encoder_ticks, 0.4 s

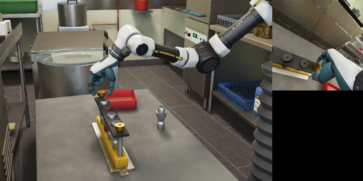R joints 27 34 83 16 -76 26, 541 -505 139, 0 0 -100, 85 -52 0, 25, tips 15 19 124, 15 74 125, 6 43 74, -10 40 66, -21 39 59. Torso joints 386. Base. Camera 1088 447 538, -56 -76 -34, -81 59 0
2351,2430,2990,2225,1183,2347,25,15,19,124,15,74,125,6,43,74,-10,40,66,-21,39,59,386,0,0,2048

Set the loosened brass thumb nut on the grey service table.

2354,2439,2986,2250,1189,2317,17,15,25,124,15,68,125,6,43,74,-10,40,66,-21,39,59,386,0,0,2048
